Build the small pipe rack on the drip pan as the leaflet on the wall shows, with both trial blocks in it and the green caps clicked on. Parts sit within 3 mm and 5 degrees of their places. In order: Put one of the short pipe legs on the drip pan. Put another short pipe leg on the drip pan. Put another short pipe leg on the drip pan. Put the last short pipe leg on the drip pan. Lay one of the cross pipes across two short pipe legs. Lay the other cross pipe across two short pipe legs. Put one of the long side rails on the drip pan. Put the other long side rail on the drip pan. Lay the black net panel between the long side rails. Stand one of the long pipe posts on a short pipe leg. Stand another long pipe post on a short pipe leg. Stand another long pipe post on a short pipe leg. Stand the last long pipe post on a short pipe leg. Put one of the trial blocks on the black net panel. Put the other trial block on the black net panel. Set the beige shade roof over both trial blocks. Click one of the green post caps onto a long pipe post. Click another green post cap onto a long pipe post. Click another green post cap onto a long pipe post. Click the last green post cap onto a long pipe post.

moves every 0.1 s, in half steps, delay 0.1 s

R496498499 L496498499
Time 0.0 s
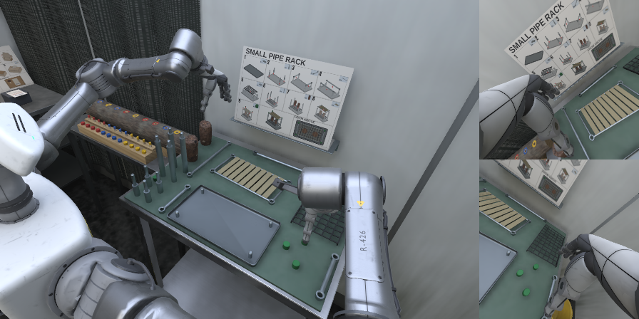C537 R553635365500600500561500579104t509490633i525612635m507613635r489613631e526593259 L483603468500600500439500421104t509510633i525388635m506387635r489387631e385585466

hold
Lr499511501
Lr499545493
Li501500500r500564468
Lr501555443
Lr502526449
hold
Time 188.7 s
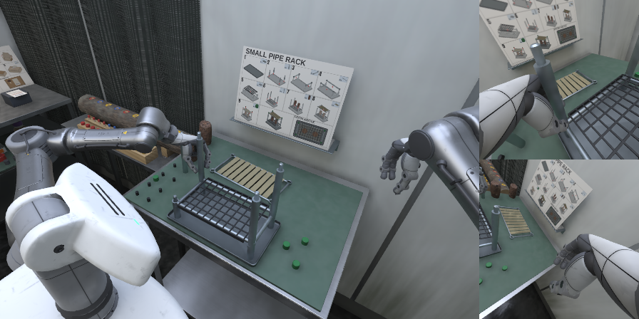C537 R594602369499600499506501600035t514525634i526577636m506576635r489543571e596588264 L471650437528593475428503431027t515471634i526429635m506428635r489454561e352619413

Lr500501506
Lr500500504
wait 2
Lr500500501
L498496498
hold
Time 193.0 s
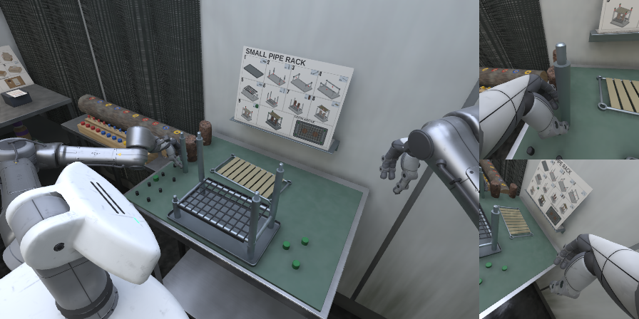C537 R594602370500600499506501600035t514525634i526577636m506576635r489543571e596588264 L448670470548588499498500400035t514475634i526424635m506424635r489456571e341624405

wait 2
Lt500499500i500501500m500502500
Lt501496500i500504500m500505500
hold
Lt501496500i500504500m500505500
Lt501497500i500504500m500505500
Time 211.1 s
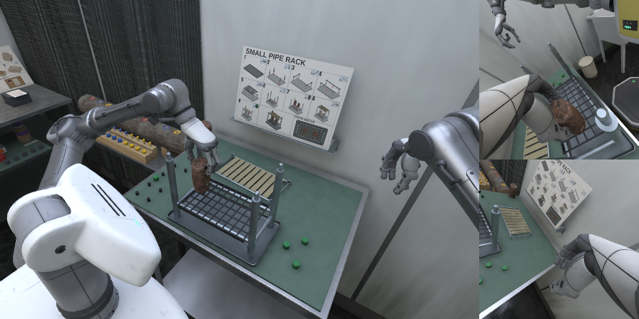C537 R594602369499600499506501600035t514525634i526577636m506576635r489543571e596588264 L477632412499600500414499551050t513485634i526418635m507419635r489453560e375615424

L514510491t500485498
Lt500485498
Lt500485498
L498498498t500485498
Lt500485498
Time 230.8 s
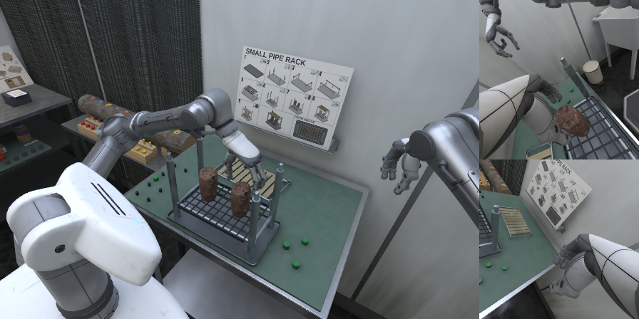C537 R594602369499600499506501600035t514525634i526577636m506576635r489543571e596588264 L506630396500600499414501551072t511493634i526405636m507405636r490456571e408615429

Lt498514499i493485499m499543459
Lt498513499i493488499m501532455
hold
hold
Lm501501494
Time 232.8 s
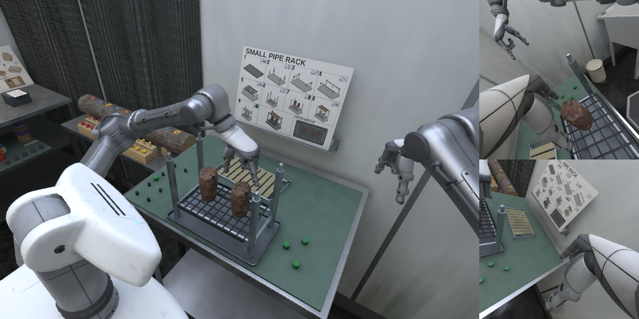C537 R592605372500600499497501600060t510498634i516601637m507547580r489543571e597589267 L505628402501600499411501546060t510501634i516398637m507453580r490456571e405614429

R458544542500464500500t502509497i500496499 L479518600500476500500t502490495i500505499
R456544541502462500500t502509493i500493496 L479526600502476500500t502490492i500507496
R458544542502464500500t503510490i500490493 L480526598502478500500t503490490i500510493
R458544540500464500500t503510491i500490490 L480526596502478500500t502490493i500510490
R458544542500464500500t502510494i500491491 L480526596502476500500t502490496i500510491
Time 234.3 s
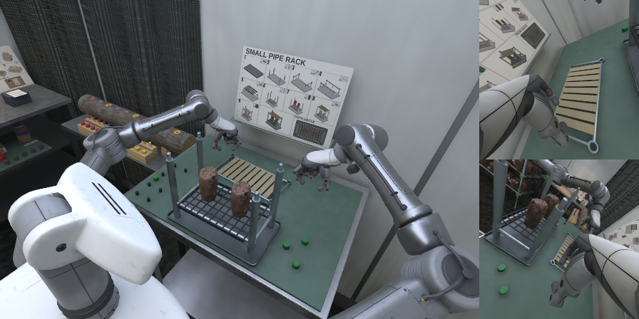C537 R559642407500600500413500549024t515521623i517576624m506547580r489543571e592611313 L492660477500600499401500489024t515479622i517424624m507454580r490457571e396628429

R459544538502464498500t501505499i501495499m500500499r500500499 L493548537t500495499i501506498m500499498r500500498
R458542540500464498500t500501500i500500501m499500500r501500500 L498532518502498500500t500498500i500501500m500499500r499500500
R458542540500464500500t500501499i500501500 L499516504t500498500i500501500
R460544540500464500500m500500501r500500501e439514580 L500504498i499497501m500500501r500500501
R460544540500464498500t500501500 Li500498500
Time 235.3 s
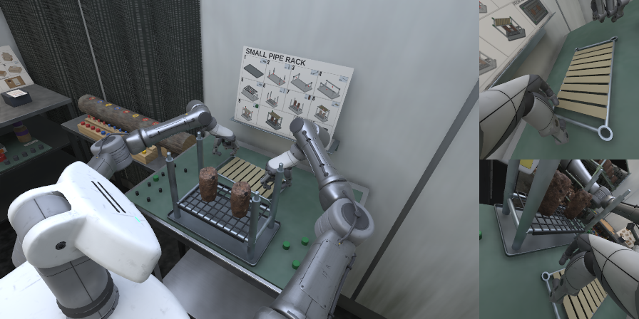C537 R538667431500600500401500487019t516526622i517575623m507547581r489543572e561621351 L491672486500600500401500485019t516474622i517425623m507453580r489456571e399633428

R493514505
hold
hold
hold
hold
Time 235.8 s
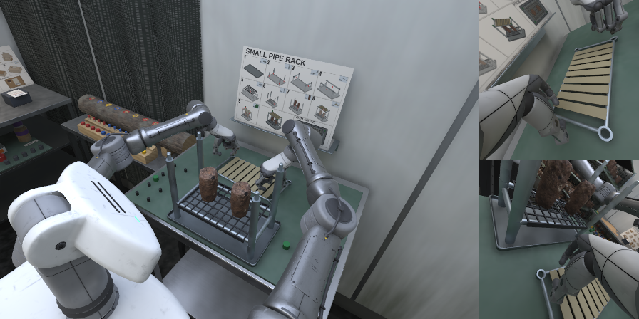C537 R535671433500600500401500485019t516526622i517575623m507547581r489543572e556623354 L491672486500600500401500485019t516474622i517425623m507453580r489456571e399633428

hold
hold
R500496492 L503496495
hold
hold
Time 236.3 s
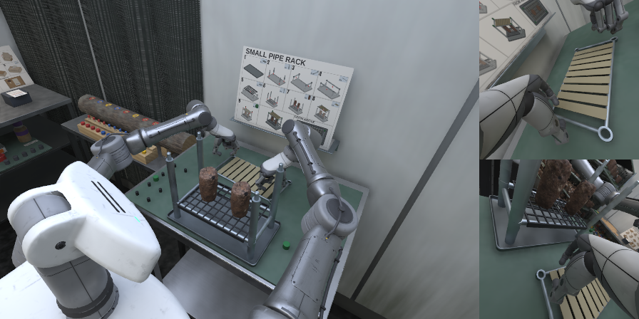C537 R535671433500600500401500485019t516526622i517575623m507547581r489543572e557623354 L491672486501600500401500485019t516474622i517425623m507453580r489456571e399633428

L501498496
hold
hold
R503512486 L508506508
R505530477 L517516522
R510542476 L530524540
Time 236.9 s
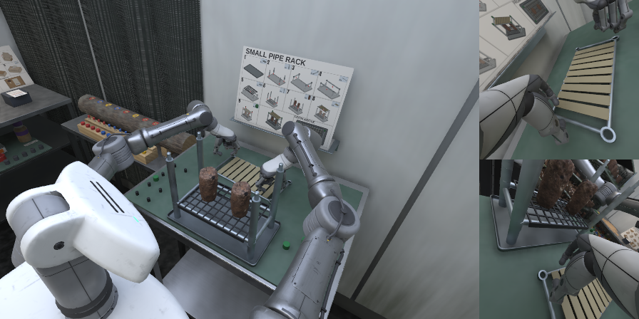C537 R535673432501600500401501485019t516526622i517575623m507547581r489543572e558624353 L492673488501600500401501485019t516474622i517425623m507453580r489456571e401634428

R508542481e508524494 L535528551502500500500
R503538488e498516502 L529526542
R500532492 L519522525
R497518493500498500500 L508520512
L502522500
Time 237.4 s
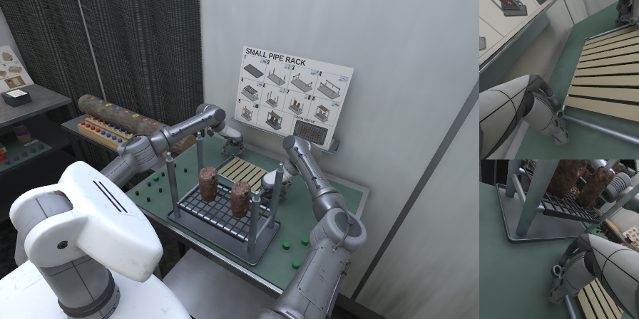C537 R536683429500600500401500485019t516526622i517575623m507547581r489543572e562630350 L499681499501600499401500485019t516474622i517425623m507453580r489456571e420633427

L499518496
Rt500503500i500499501m500500499
Rt501509499i501493499m500500497r500500497 Lt500498501i500502501
Rt501516497i502486496m500500496 Lt501496501i500504501
Rt501519494i503482493r500500497
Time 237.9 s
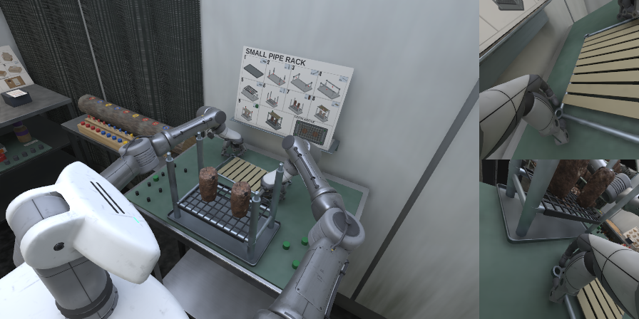C537 R536683429500600500401500485015t516529622i518572622m507547579r489543570e561630350 L499683499501600500401501485019t516474622i517425623m507453580r489456571e422634427

Rt501515496i502487495m500500497r500500497 Lt501495500i501505500
Rt501516495i503485494m500500497r500500497 Lt501495500i501505500
R498500498500500500500t501516496m500500497r500500497 Lt500499500
Rt501516495m500500497r500501497 L497506495i500505500
Rt501517495i502485494m500500497r500501497 Li500505500
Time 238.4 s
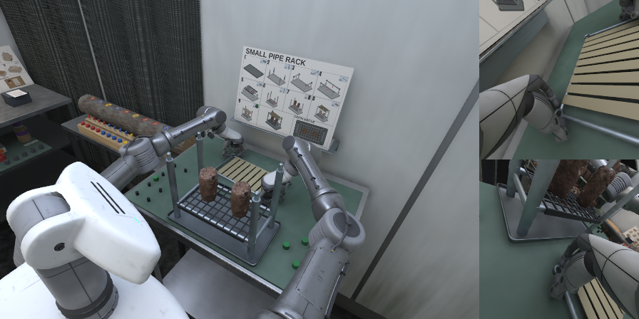C537 R536683429500600500401500485007t517534621i519567621m507547574r489543566e562630350 L500683499501600500401501485015t516471623i518428624m507453580r489456571e422634427

Rt501516495m500500497r500501497
Rt501516495m500500497r500501497 Li501505500
Rt501516495m500501497 Li501505500
Rt501516495r500501498
Rt501516495r500502499 Li500506500
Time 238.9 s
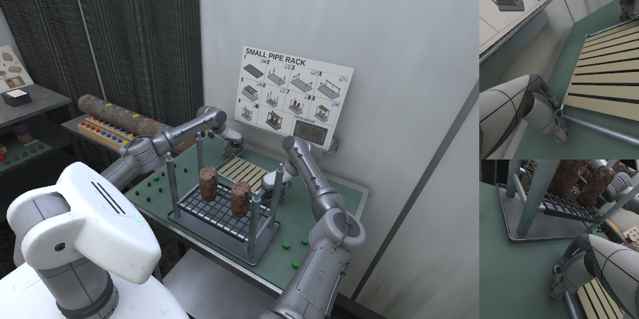C537 R537683429500600500401500485007t517534621i518567621m507547569r489545561e562630350 L500683499501600501401501485015t516472623i518429624m507453580r489456571e422634427

Rt501516495m500501499
Rt501516495 Li501506500
Rt501516495 Li501506499
Rt501516495 Li501507499
Rt501516495
Rt501516495
Rt501516495 Lt500496499i500503499
Rt501516495 Lt501489497i502510496m500500498r500500498
Rt501516495 Lt501482494i503517492m500500496r500500497
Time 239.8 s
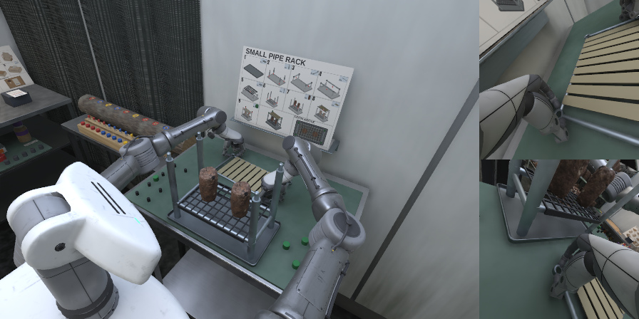C537 R536683429500600500401500485008t517534621i518567621m507549568r489547560e562630350 L500683499501600500401501485012t516471622i518433624m507453580r489456571e422634427

Rt501516495 Lt502480494i504519491r500500497
Rt501516495 Lt501482494m500500497r500500497
Rt501516495 Lt501482495m500500497r500500497
Rt501516495 Lt501482494m500500497r500500497
Rt501516495 Lt502482494m500500497r500500497
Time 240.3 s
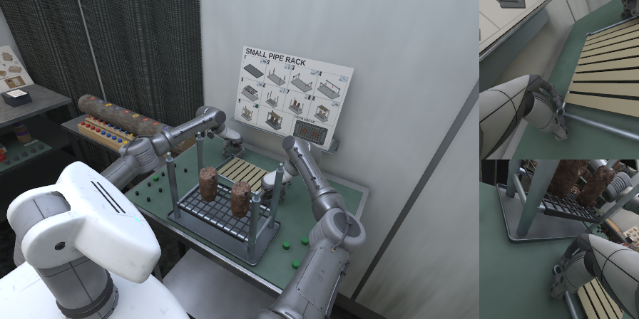C537 R536683429500600500401500485008t517534621i519567621m507549568r489547560e562630350 L499683500501600500401501484008t517469622i524436623m507453574r489456566e422634427

R497494495t501516495 L501496486t502482494m500500497r500499497
R492476488t501516495 L497478479t502481494m500500497r500499497
R486456480t501517495 L492458472
R482444473t501517494 L487444466t503481494m500499497r500499498e465478508
R482438473t501517494 L486438464e468476507
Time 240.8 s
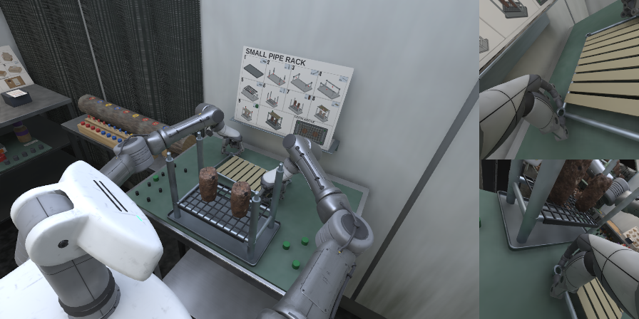C537 R535678426501600500401501485008t517534622i519567622m507549568r489547560e565629347 L497678497500600501401500484008t516469622i525437623m507453570r489455562e417634428

R485428476t501517494 L489426467
R490418481t501517494 L495420470r499499499
R490416481t501517494 L496416472
R490414479500498502500t501517494e500454500 L495414470e505480503
R490414479t501517494e500452500 L493414470500500500500t505481494e493460505
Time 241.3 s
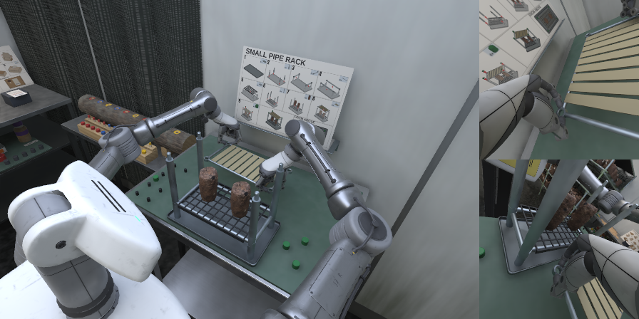C537 R532659420501600500401501485008t517534622i519567622m507549568r489547560e571621343 L494659491500600501401501484008t516469622i525437623m507452568r489454561e407626429

R492414480500498500500t501517494e496454501 L495416470t505481494
R490414479t501517494e493460505 L495412470t506481493
R490414479t501517494e493458505 L495414470t506481493
R490414479500496502500t501517494e492454500 L495414470t506481493
R490416479t501517494 L493416468498500500500t507481493
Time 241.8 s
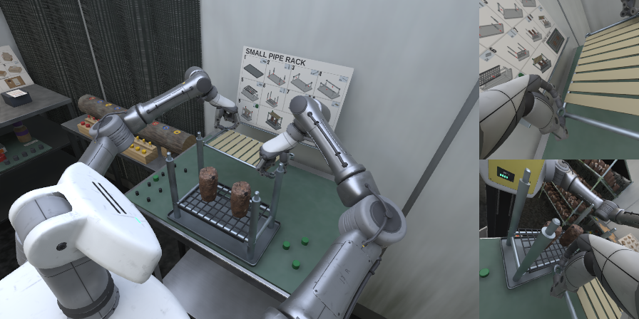C537 R530637415501600500401500484008t517534622i519567622m507549568r489547560e572609341 L492637485500600501401501483008t517469622i525437623m507452568r488454560e403616429

R490414479t501517494 L495414468t507481493
R490416479t501517494 L495416468t507481493i497517490
R491416477502498500500t501517494 L495414468t508481493
R488420473t501517494e488452499 L492418461500500500500t508481493i496517490
R482428461500496500500t501517494 L488428446t509479494i493515490
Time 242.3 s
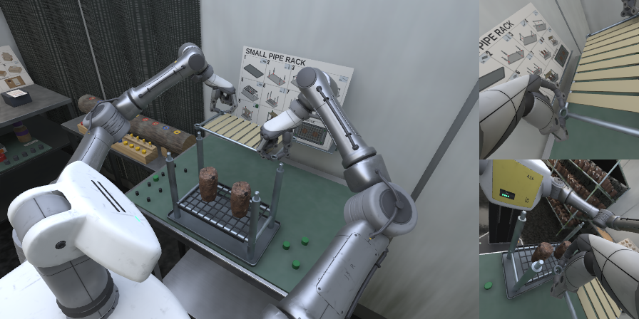C537 R529616409500600500401500483008t517534622i519566622m507549568r489547560e572598339 L489616480501600501402501482008t516471621i530440622m507452568r488454560e402605428

R477442448t501517494 L481442432500500502500t509479494i494514491
R473464436500496500500t501517494 L473462422t510479493i499511494e456486494
R473482428500496502500t501517494 L473482412498498500500t509480493i501508497e441494491
R472492426500496502500t501517494 L471492409498496500500t509480493e443502491
R472494426500494502500t501517494 L470496409t510480493e447504490
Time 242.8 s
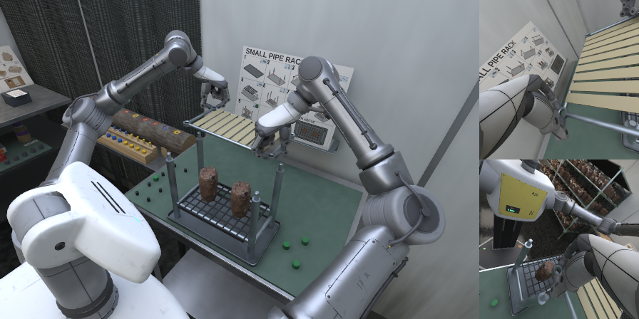C537 R523607393501600500402501480008t517533622i519566622m507549568r489547560e577592331 L481607463500600501402501480007t516469622i519440622m507452568r488454560e390600426

R472494426t501517494 L470494409498498500500t510480493i502509495e446496486
R471496428500496502500t501517494 L471498411498496500500t510480493e450496485
R471496430500496502500t501518493 L473496414t510480493i502510495
R475498439t501518493 L478498425500498502500t510480493
R482502461t501518493 L487504448t510481493
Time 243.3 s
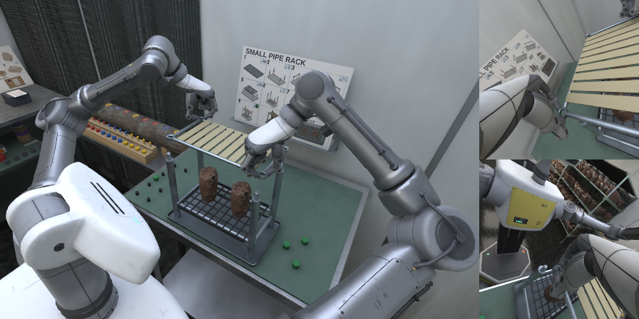C537 R517606374500600501403500477008t517533622i519566622m507549568r489547560e585592321 L473606442501600501403501477007t517469622i519439622m507452568r488454560e374600422

R490504481t501517494 L496506470t510481493
Rt501517494 L502504484t510481493
R496500501500498500500t501518493 Lt510481493
Rt501518493 Lt510480493
Rt501518493 Lt510480493
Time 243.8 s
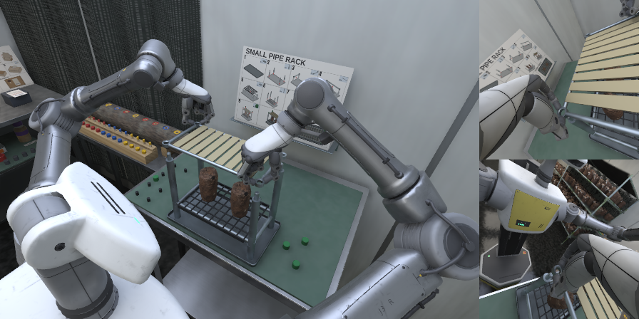C537 R515608370500600500403500477008t517533622i519566622m507549568r489547560e587593318 L471608438500600501403500476007t517469622i519439622m507452568r488454560e370600420

R496498501t501518493 L504500491500500498500t510480493
R493510503503502497500t501518493 L509510496503504497500t510480492
R493520503505504495500t501518493 L511518498503504497500t510480492
R493522503t501518493 L509520496503502497500t510480492
R496518501t501518493e502506500 L506520491t510481493
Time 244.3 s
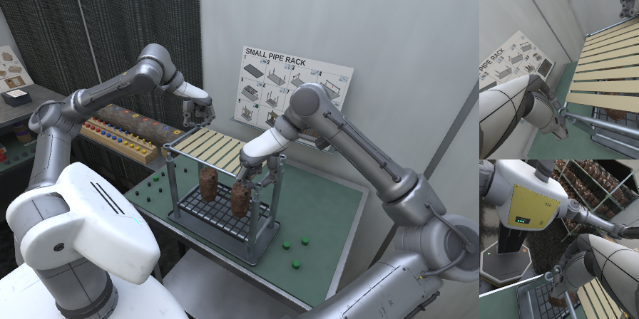C537 R515611370503600502402503479008t517533622i519566622m507549568r489547560e587594317 L472611439502600502402503478007t517468622i519439622m507452568r488454560e370602420

R496516499t501518493 L505516489t510480493
R496514501t501518493 L505516489t510480493
R496516501t501518493 L504518491t510480493
R498516502t501518493 L504518491t510480492
R498514502t501518493 L504516491t510480492
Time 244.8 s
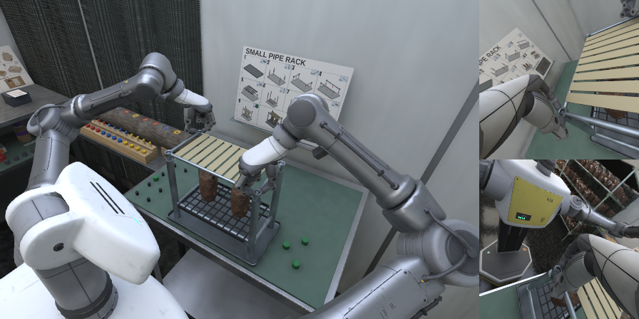C537 R515617370503600502402503479008t517533622i519566622m507549568r489547560e588596316 L472616439503600502402503479007t517468622i519439622m507452568r488454560e368605420

R496512501t501518493 L504512491t510480492
R496510501t501518493 L505510489t510481493i502510496
R496508501t501518493 L505508489t510481493
Rt501518493 Lt510480492
Rt501518493 L504500491t510480493i501510495
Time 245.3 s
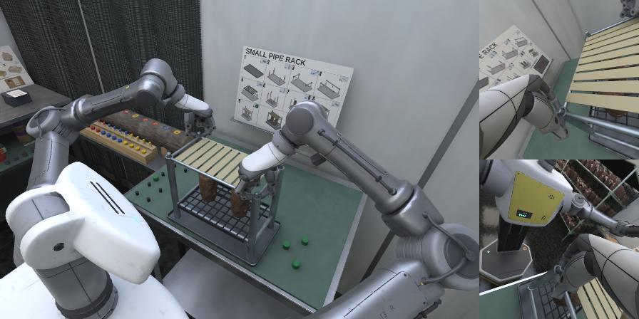C537 R515620370503600502402503479008t517533622i519566622m507549568r489547560e589598316 L472620439503600502402503479007t517468622i520439622m507452568r488454560e367606420

R498498502t501518493 Lt510480493
Rt501518493 Lt510481492
Rt501518493i503486494 Lt510481492
Rt501518493 Lt510481492
Rt500511497i501492497 Lt506488496i501506497
Rt500502500i499498500 Lt501498500i500501500
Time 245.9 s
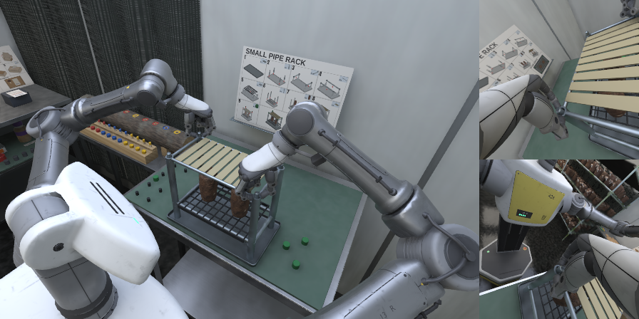C537 R515620370502600502402503479008t517533622i519566622m507549568r489547560e589599316 L472620439503600502402503479006t517468621i519439622m507452568r488454560e367606420

Rt500499500i499500500 Lt500501500i500499500
Ri500501500
Rt500500499 Lt500499500i500499500
Ri500502500 L502498492t500499500i500499500
R498498500t499497500i499504500 Lt500502500i500496500
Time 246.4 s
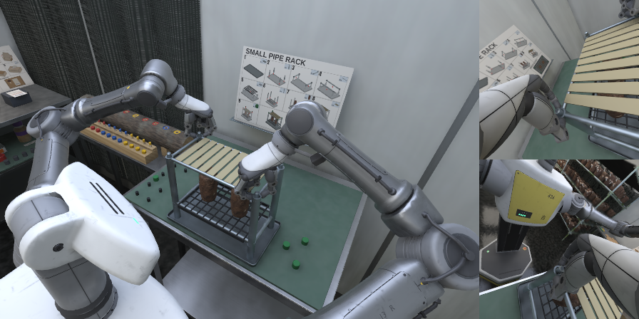C537 R514620371502600502402503479011t516531622i518567622m507549568r489547560e589599316 L473620439503600502402503479011t516472622i519437623m507452568r488454560e367606420

Rt499495501i499507501m500499505r500498504 Lt499506500i498489500m500501505r500502504
Rt499494501m500498508r500499505 Lt499507500i498487500m500500506r500501506
Rt499495501m500499509r500499506 Lt499505500i498491500m500500506r501501506
Rm500500507r500499506 Lt500501500i500497501m500500507r501501506
Rt500501500m500500505 Lt500497500i500501501r501501505
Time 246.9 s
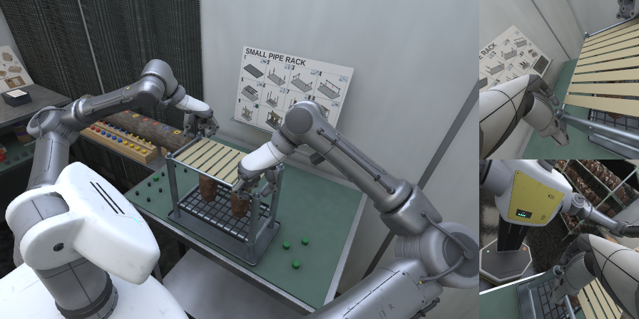C537 R514620371502600502402503478019t515525622i518574623m507547575r489546565e589598317 L473620438503600502402503479024t515478622i517424623m507452574r489455566e367606420

Rr500498504 Lm500501505r500501504
Ri500501501 Lt501496500i500501500
Lm500500501
Rr500500501
L500496498
hold
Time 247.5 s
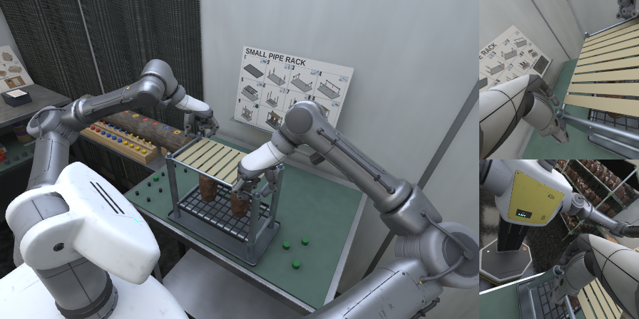C537 R514620371502600502402503478020t516526622i517576624m507547580r489543571e589598317 L473620438503600502402503479019t516474622i517425624m507453580r489457571e367606420

R501496496
hold
R500490498 L499490496
R498476498 L499472496
R499462496 L500460498
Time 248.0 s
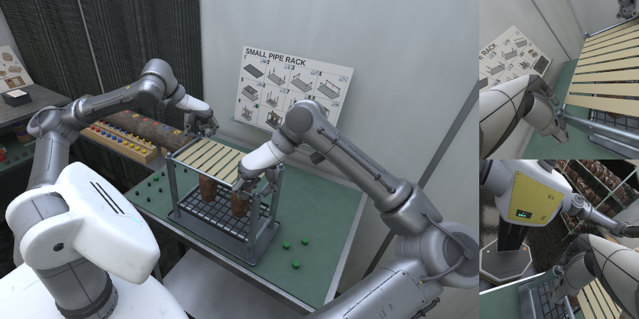C537 R514619371502600502402503478019t516526622i517576624m507547580r489544571e588598317 L473619438503600502402503479019t516474622i517425624m507453580r489457571e367606420

R501454496 L500466498
R501454496
R498466498 L499502496
R498480498 L498510498
L500508498
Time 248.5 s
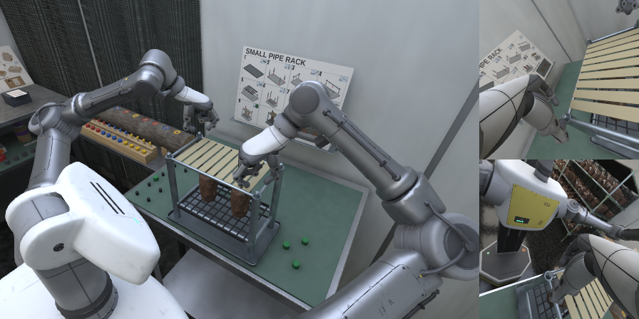C537 R514609371502600502402503479019t516526622i517576624m507547580r489544571e586593318 L473613438503600502402503479019t516474622i517425624m507453580r489457571e369604420

hold
L501498496
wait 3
R500500498
hold
hold
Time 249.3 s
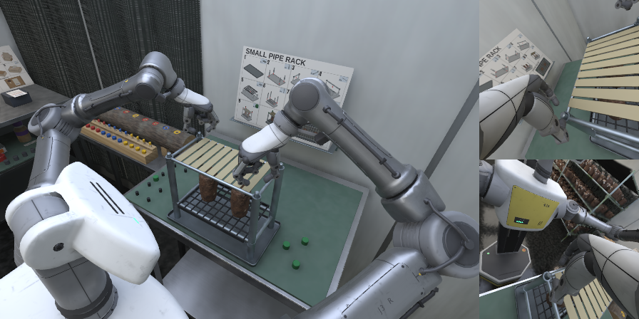C537 R514608371502600502402503478019t516526622i517576624m507547580r489544571e586592318 L473615438503600502402503479019t516474622i517425624m507453580r489457571e369604420

hold
Rt500499502i500503503m500500503
Rt498491508i501513509m499503519
Rt495477512i504526512m498519541
Rt494469509i505530508m499553550
Rt495474503i506522502m501557536
Ri505511498m502543513
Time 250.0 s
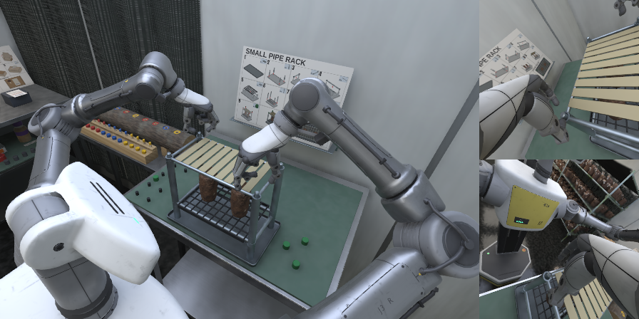C537 R514608371502600502402503478062t511505635i520602636m505565622r489544571e586592318 L473615438503600502402503479019t516474622i517425624m507453580r489457571e369604420

Rt499494498m502522501
hold
Rt500501500i501502499m500498500 Lt500501500i500499500
R515496495500508500500t501505501i501500500m500491500e505494487 L498486498
R536494494500516500500t501509501i501497499m500488500e515496469 L496470499
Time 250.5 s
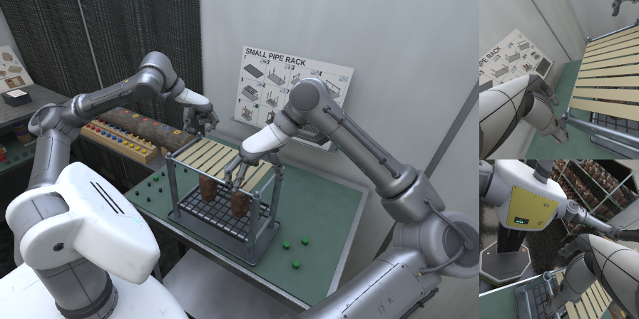C537 R514608371502600502402503478103t509491633i525608636m507611635r489544571e586592318 L473615438503600502402503479019t516474622i517425624m507453580r489457571e369604420

R558492491500526502500t502511501i500494499m500489500e526502450 L485464511500492502500
R574494488500532502500t502511500i500494499m500490500e531506435 L471466526500484502500
R581504488500534502500t502510500i500493499m500489500e530510433 L453468543498476502500
R574520488498532502500t502510500i500492500m500489500e527516434 L440468554497470503500
R561550491498528502500t502510500i500490500m500489500 L440472554497472503500
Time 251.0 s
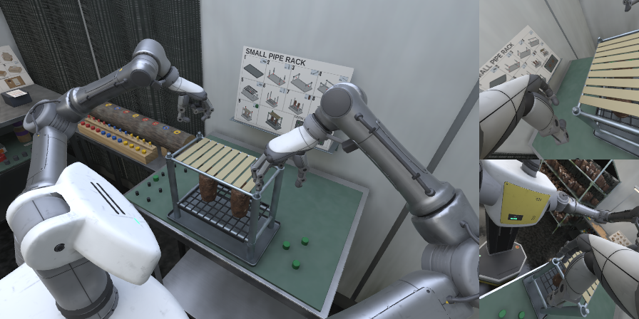C537 R530608369501600501400501503074t511506634i526600636m507593635r489544571e593593303 L466607444502600501405502468020t516474622i517424624m507453580r489457571e367600419

R551578493500524500500t502510500i500490500m500489500 L450476546500476502500
R538596494500518500500t502509500i500489500m500489500 L466482533500484502500
R526604494500512500500t502509500i500489500m500495500 L480488518500492502500
R520606494500508500500t501509500i500489500m500496500e513544468 L490494506
R518606494502508500500t500503499i500498499m500496499e511542472 L496498499
